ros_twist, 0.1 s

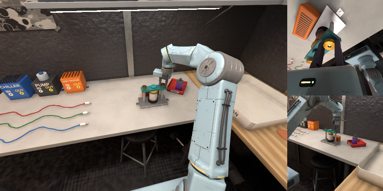R 622 -102 985, 1 0 -100, -59 -81 -1, 27. Base. Head -12 40. Camera 23 167 1426, 75 -16 -64, -21 -98 0

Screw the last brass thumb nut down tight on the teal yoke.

twist: {linear: {x: -0.015, y: 0.019, z: 0.000}, angular: {x: 0.00, y: 0.00, z: -1.87}}
gripper: {position: 0.000}
cmd_vel: {linear: {x: 0.000, y: 0.000}, angular: {z: 0.00}}
head: {pan: 0.00, tilt: 0.00}
